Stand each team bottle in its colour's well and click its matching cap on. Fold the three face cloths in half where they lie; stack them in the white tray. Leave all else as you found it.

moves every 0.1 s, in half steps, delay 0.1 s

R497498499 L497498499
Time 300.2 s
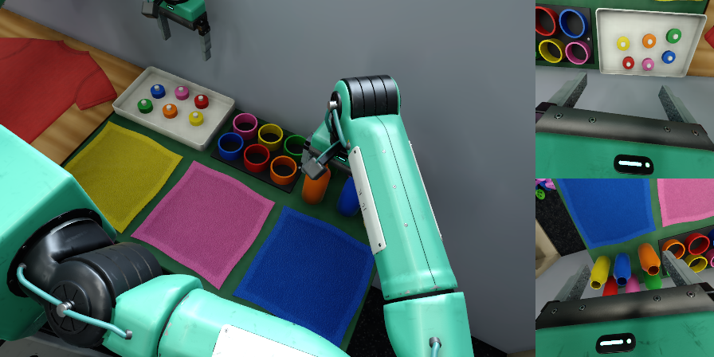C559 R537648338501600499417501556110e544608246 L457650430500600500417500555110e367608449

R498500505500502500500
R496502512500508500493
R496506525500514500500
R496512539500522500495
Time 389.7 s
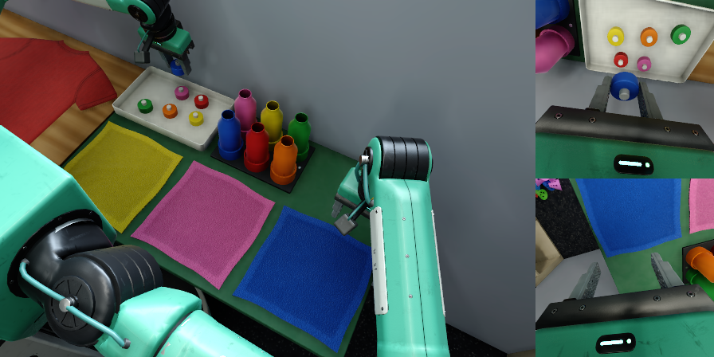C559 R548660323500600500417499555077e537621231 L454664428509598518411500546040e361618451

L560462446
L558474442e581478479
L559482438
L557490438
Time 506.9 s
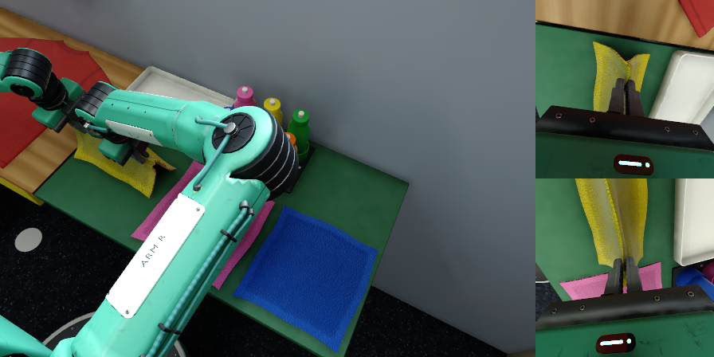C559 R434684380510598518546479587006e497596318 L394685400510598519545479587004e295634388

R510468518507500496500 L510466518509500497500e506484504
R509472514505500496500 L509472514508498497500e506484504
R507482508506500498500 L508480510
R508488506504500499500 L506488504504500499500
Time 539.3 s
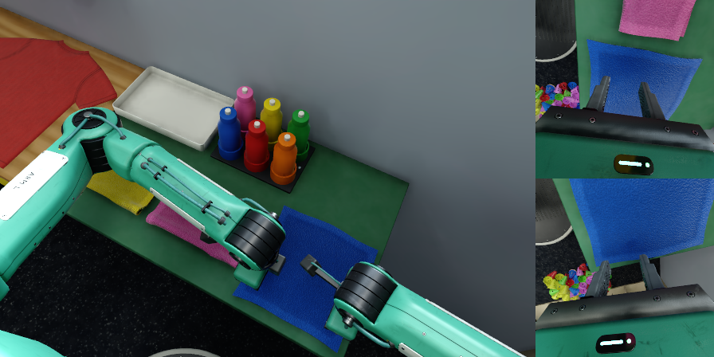C559 R544690292506599512546486588044e603607223 L504690312507599512546486588044e424644357

hold
hold
R501502508498500501500 L501502508498500501500
R508508518496500501500 L507506521496500501500
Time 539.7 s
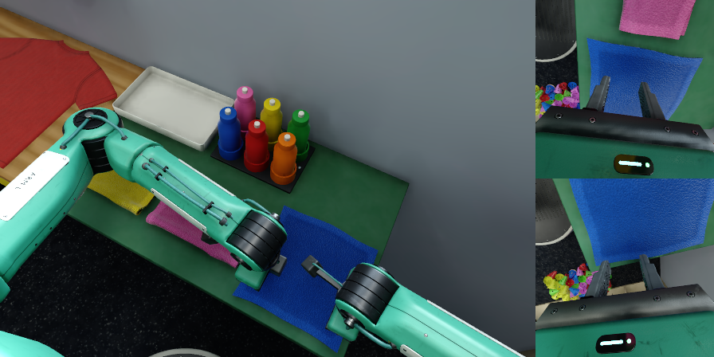C559 R544690293506599512546487588044e603608223 L505690313507599512546486588044e424644357

R515514533492500503500 L514512535493500504500
R519520542491500505503 L519518544491500505503
R519528542491500505500 L520526546489500506500
R517536537491500505500 L517534543489500506500
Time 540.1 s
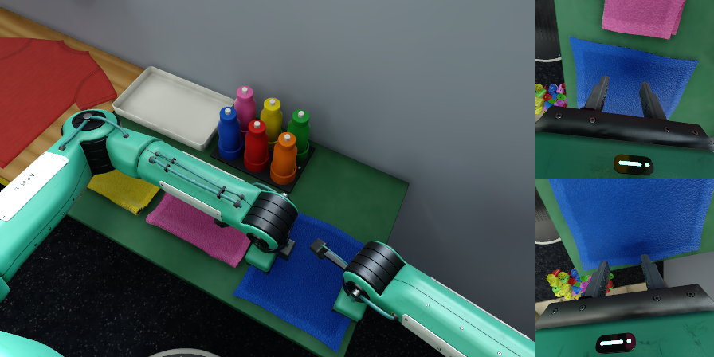C559 R548695301503600505546494589047e602610230 L509695322503600505546494589047e423646357

R512544530491500503500 L514544533493500504500
R510546524494500502500e493518534 L510548524494500502500
R505538513e492514526 L505540515496500501500
R502526506500502500503 L500528506500500500503
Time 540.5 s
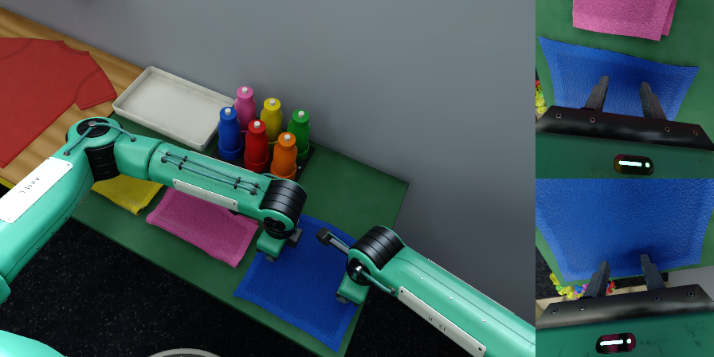C559 R551706306500600500546500589048e601613236 L512706328500600500546500589047e423650356

L500512500
R497500499500500500500
R497498499
hold
hold
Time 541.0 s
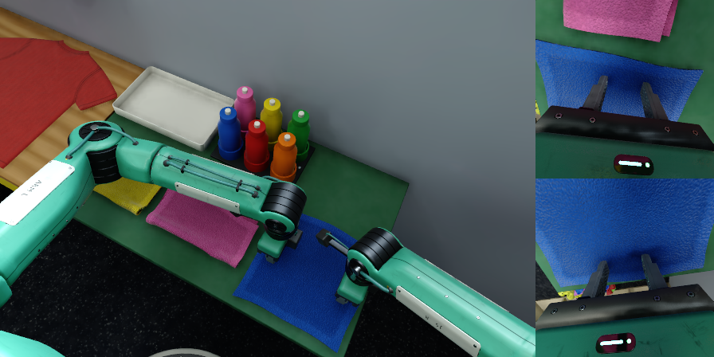C559 R551707307500600500547500588050e601614237 L512706328500600500546500589050e423651355

hold
hold
hold
R499498498
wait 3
R496502499 L496504499
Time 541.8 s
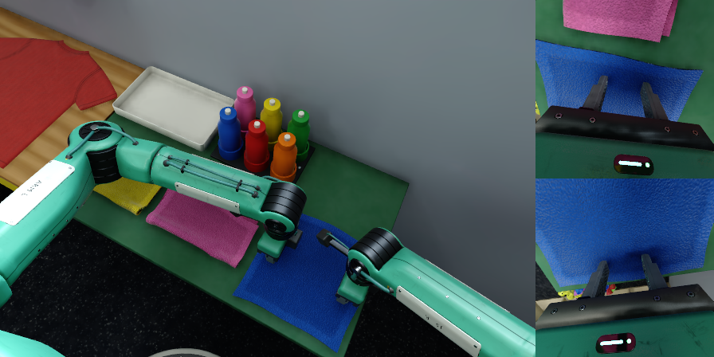C559 R551707306500600500547500588050e601614237 L512706328500600500546500589050e423651355

R494506500 L495510498
R496506499 L495510498
R497504499 L497508499
R497502499
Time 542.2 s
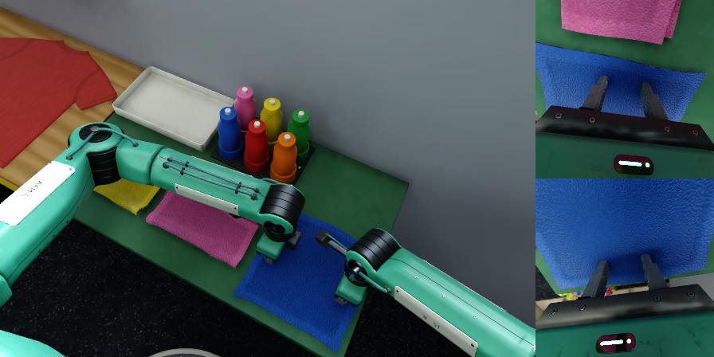C559 R551708307500600500547500588050e600615237 L511709328500600500546500589050e422652355

L497500499
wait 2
R498500501
R497502499 L497502499
R497504499 L498504501
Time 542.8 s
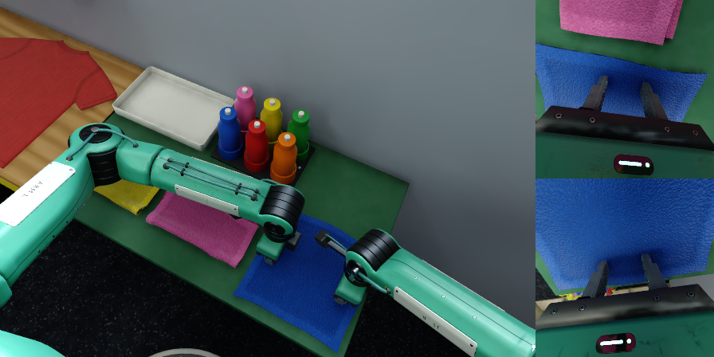C559 R551709307500600500547500588050e600616238 L511709328500600500546500589050e422653355

R497504499 L498504501
R497504499500500500497 L497504499500500500497
R497504499 L497506499500500500509
R497504499500500500490
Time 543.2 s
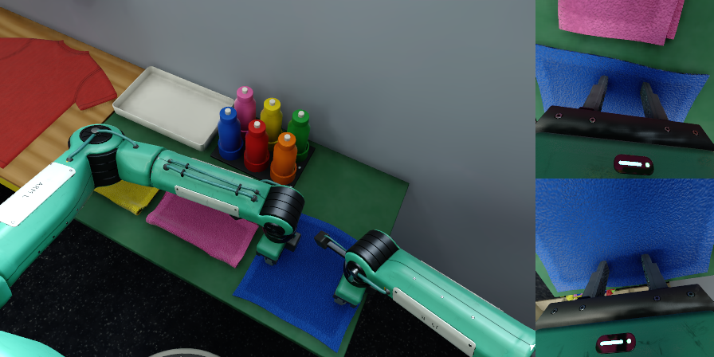C559 R551709307500600500547500588048e600616238 L511710328500600500546500589049e422653355

hold
R499504498 L498504501500500500494
hold
hold
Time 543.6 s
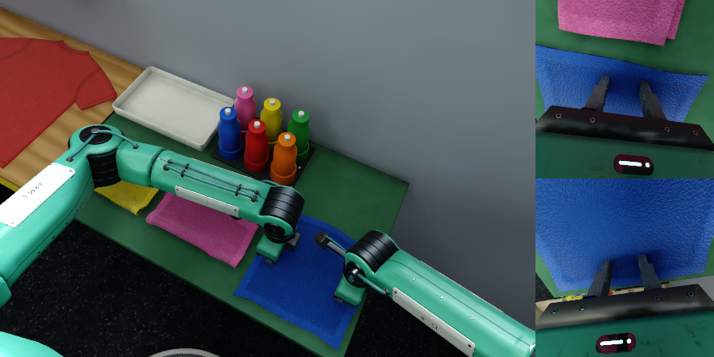C559 R551710307500600500547500588040e600616238 L511710328500600500546500589044e422653355

hold
R497504499500500500495 L498504501500500500492
hold
hold
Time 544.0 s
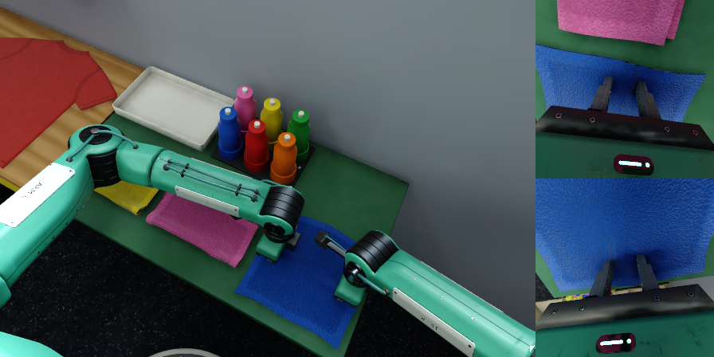C559 R551710307500600501547499588036e600616238 L511710328500600500547500589036e422653355

hold
R499504498500500500492 L498504501500500500492
hold
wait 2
R499504498497500499492 L497504499500500500492
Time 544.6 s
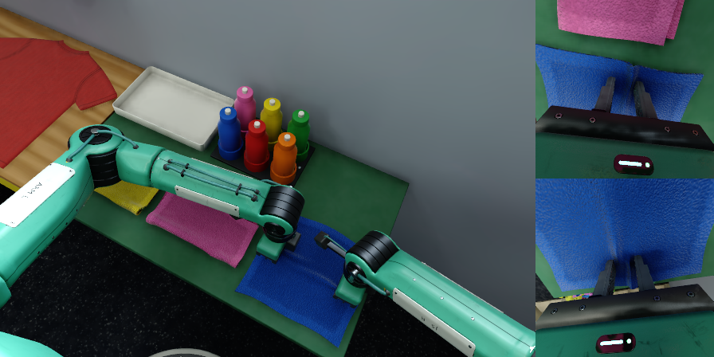C559 R551710307500600501547499589029e600616237 L511710328500600500547500589029e422653355

hold
R497504499500500500500
L497506499
R499504498500500500492 L497504499500500500492
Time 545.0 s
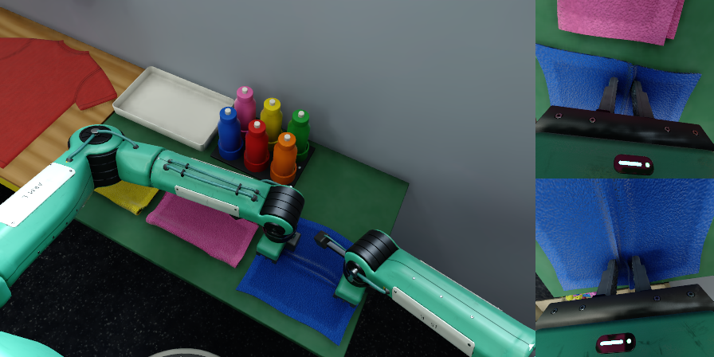C559 R551709307500600500547499589022e600616238 L511710328500600500547500589022e422653355

hold
hold
L497506499
R497504499500500500493 L497506499500500500493
L497504499
